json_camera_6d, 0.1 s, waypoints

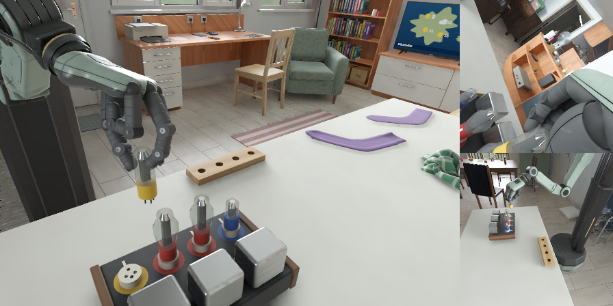R -130 6 431, 18 98 13, 95 -13 -30, 22, tips 19 34 148, 31 74 150, 8 77 149, -13 51 67. Camera 479, 4 -87 -50
{"arm": {"position": [-0.130, 0.006, 0.431], "rotation": [0.274, -0.173, 0.946, 0.945, -0.132, -0.298], "gripper": 0.022, "thumb": [0.019, 0.034, 0.148], "index": [0.031, 0.074, 0.150], "middle": [0.008, 0.077, 0.149], "ring": [-0.013, 0.051, 0.067]}}

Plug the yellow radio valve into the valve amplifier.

{"arm": {"position": [-0.139, 0.022, 0.412], "rotation": [0.304, -0.159, 0.939, 0.939, -0.119, -0.324], "gripper": 0.008, "thumb": [0.022, 0.059, 0.141], "index": [0.029, 0.064, 0.147], "middle": [0.007, 0.067, 0.146], "ring": [-0.013, 0.051, 0.067]}}
